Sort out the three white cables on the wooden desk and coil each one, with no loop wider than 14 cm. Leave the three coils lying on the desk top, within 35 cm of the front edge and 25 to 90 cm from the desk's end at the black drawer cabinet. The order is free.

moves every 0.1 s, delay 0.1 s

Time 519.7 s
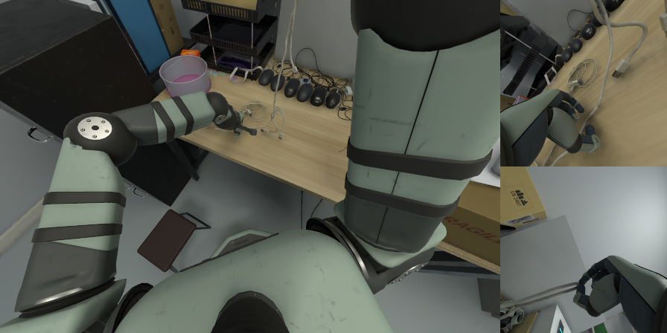C561 R525473353553577536528444578000t513533591i516544592m505538553r491536547e524505281 L489632361500600502482501402014t514479590i514442591m505463562r492466555e438557292

L500502499t501500500i500501500
Li499498501m500500501r500500501
Lt500499500
Li500501500
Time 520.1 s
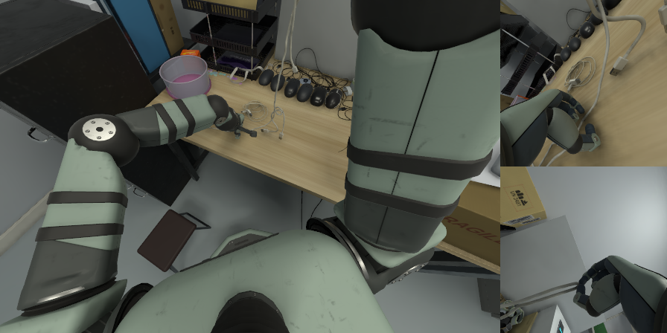C561 R525473353553577536528444578000t513533591i516544592m505538553r491536547e524505281 L489633361500600502482502402014t514479590i514442592m505463563r492466556e438557293

Lt500496500i501505500
Lt500495500
Li500505500
Li500505500
Li500505500
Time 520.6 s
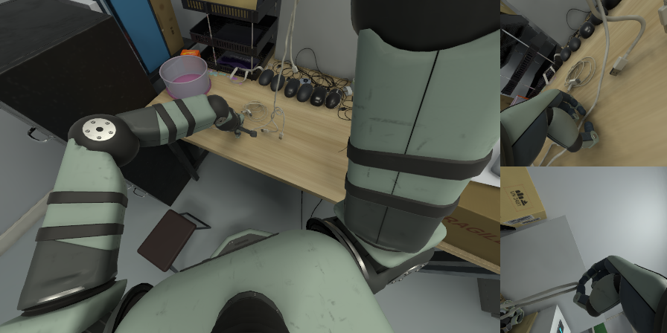C561 R525473353553577536528444578000t513533591i516544592m505538553r491536547e524505281 L489633361500600502482502402007t514475590i515448592m505463563r492466556e438557293

Lt500499500i501505500
Lt500498500i501505500
Lt500497500i500505500
Lt500496500i500505499
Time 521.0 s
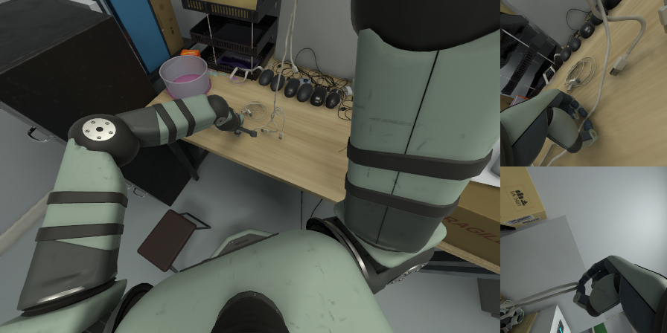C561 R525473353553577536528444578000t513533591i516544592m505538553r491536547e524505281 L489633361500600502482502402002t514473590i516453592m505463563r492466556e438557293

Lt500496500i500505499
Lt500496500i501505499
Lt500496500i501504499
Lt500496500i501504499
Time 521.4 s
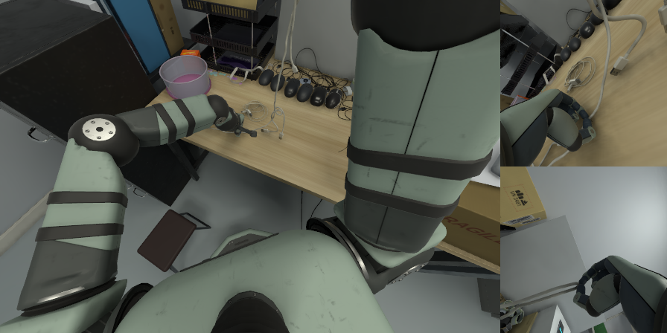C561 R525473353553577536528444578000t513533591i516544592m505538553r491536547e524505281 L489633361500600502482502402000t514469591i516458592m505463563r492466556e438557293

Lt500495500
Lt500499499i500501499
Lt501493496i501507495m500500499r500500499
Lt501488492i502512491m500500497r500500497
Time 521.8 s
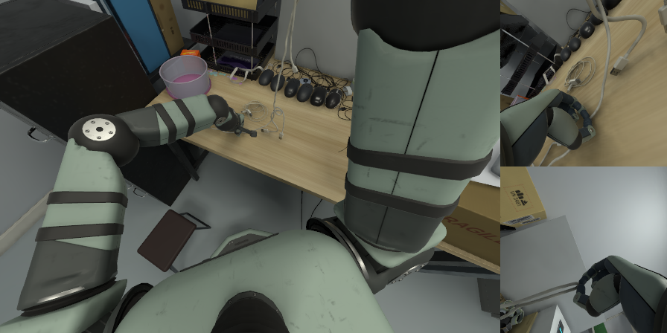C561 R525473353553577536528444578000t513533591i516544592m505538553r491536547e524505281 L489633361500600502482502402000t515468592i517458593m505463563r492466556e438557293

Lt502483490i503515488
L499499499m500500497
Lm500500497r500500498
L499500499r500500498
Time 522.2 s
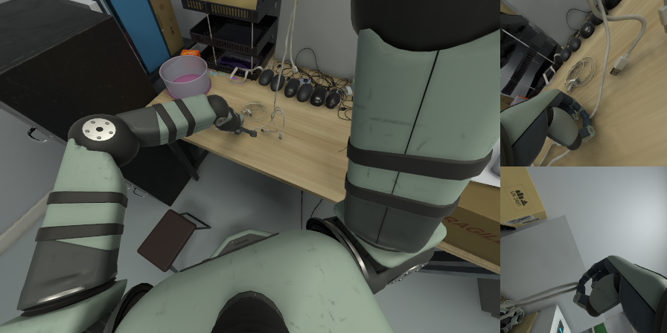C561 R525473353553577536528444578000t513533591i516544592m505538553r491536547e524505281 L489633361500600502482502402000t514467592i516459592m505463559r492466553e438557292

Lm500500497r500500498
Lr500500498
Lm500500497r500500498
Lr500500498
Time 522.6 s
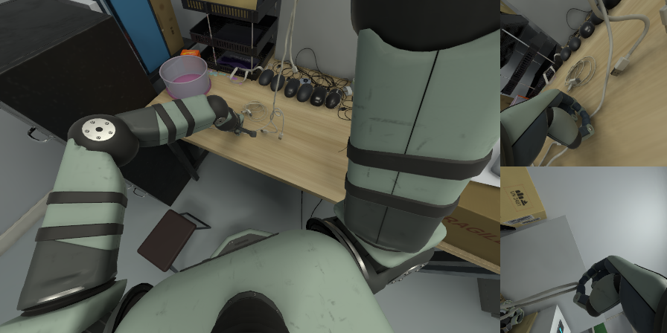C561 R525473353553577536528444578000t513533591i516544592m505538553r491536547e524505281 L489633361500600502482502402000t514465591i517460591m505463556r492466551e438557292

Li503514489m500500498r500499498
Lm500499498r500499498
hold
Lr500499499
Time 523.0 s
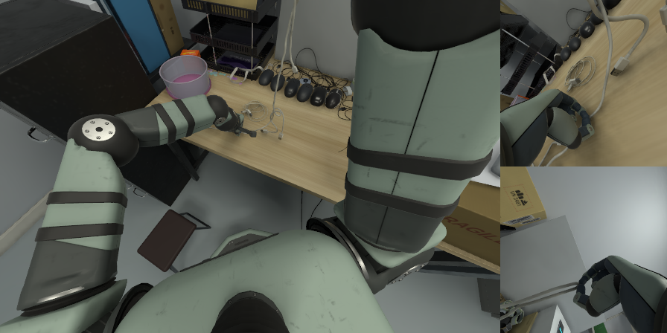C561 R525473353553577536528444578000t513533591i516544592m505538553r491536547e524505281 L489633361500600502482502402000t514465591i516460591m505463554r492465548e438557292

hold
Lr500499499
hold
hold
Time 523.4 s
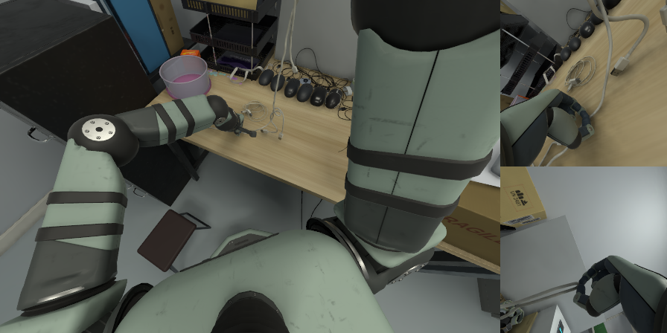C561 R525473353553577536528444578000t513533591i516544592m505538553r491536547e524505281 L489633361500600502482502402000t514465591i516460591m505462553r492464547e438557292

hold
hold
hold
hold
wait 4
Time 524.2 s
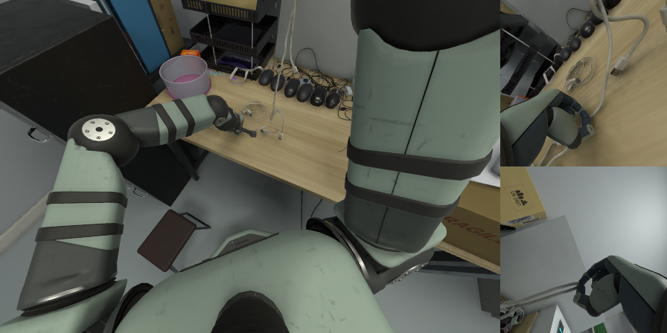C561 R525473353553577536528444578000t513533591i516544592m505538553r491536547e524505281 L489633361500600502482502402000t514465591i516460591m505462553r492464547e438557292

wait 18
L500498499t502488492i502511491m500500501r500500501
L500497499t501499498i500499497m500502503r500501504
L500497499t500509499i498487500m500500505r500502507
Lt500513501i498484500m500501507r500500506
L500501499i498487501m500500503r500501505
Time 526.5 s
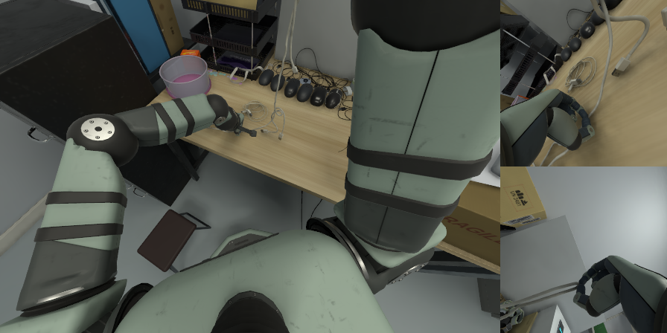C561 R525473353553577536528444578000t513533591i516544592m505538553r491536547e524505281 L489632361500600502482502402003t514472590i515450591m505463558r492466553e438557292

L500504499t500507501m500500502
Lt500502500m500500503
hold
hold
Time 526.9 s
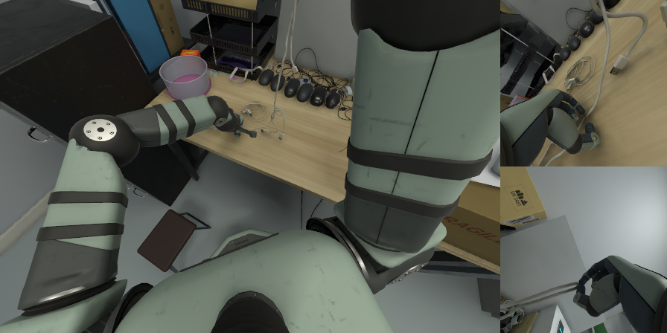C561 R525473353553577536528444578000t513533591i516544592m505538553r491536547e524505281 L489634361500600502482502402012t514478591i514444591m505464562r492466555e438558293

Lt500496499i500503500
Lt500495500i500505501
hold
Li500505500
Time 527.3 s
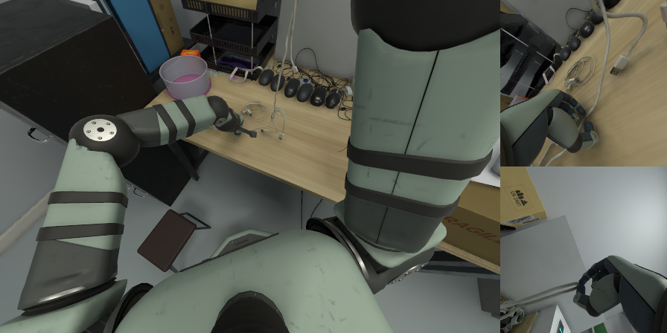C561 R525473353553577536528444578000t513533591i516544592m505538553r491536547e524505281 L489634361500600502482502402006t514474591i515447592m505464562r492466555e438558293

Li501506500
Lt500499500i501506500
Lt500498500i501506500
Lt500497500i500506499
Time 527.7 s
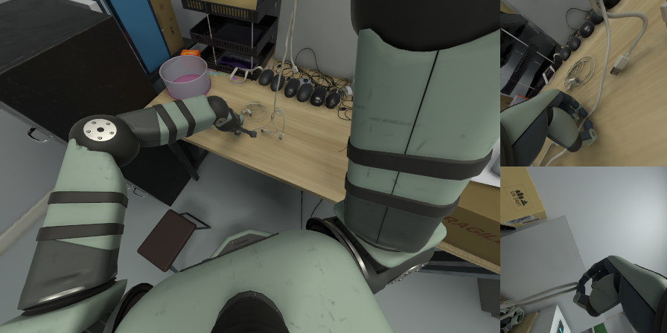C561 R525473353553577536528444578000t513533591i516544592m505538553r491536547e524505281 L489634361500600502482502402001t514472591i516454592m505464562r492466555e438557293

Lt500496500i500506499
Lt500496500i501505499
Lt500495499i501505498
Lt500495499
